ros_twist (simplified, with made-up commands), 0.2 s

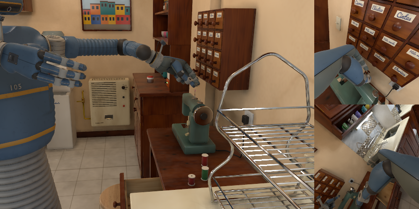R 563 5 1285, 24 93 -27, 95 -28 -11, 154, tips 26 -17 196, 37 167 199, 7 168 200, -22 168 194. L 705 680 1127, 76 10 -64, 13 -99 0, 9, tips 26 -51 198, 29 -100 200, 11 -72 103, -18 -68 91. Camera 1450 -635 1431, -58 77 -27, 80 60 1

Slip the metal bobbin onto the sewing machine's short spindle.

right_twist: {linear: {x: 0.000, y: 0.001, z: 0.000}, angular: {x: 0.00, y: 0.00, z: 0.00}}
right_gripper: {position: 0.154}
right_thumb: {thumb_x: 0.000, thumb_y: 0.000, thumb_z: 0.000}
right_index: {index_x: 0.000, index_y: 0.000, index_z: 0.000}
right_middle: {middle_x: 0.000, middle_y: 0.000, middle_z: 0.000}
right_ring: {ring_x: 0.000, ring_y: 0.000, ring_z: 0.000}
left_twist: {linear: {x: 0.111, y: -0.122, z: -0.053}, angular: {x: 0.00, y: 0.00, z: 0.00}}
left_gripper: {position: 0.000}
left_thumb: {thumb_x: 0.002, thumb_y: -0.009, thumb_z: -0.004}
left_index: {index_x: 0.004, index_y: 0.008, index_z: -0.004}
left_middle: {middle_x: 0.000, middle_y: 0.000, middle_z: 0.000}
left_ring: {ring_x: -0.002, ring_y: -0.003, ring_z: -0.006}
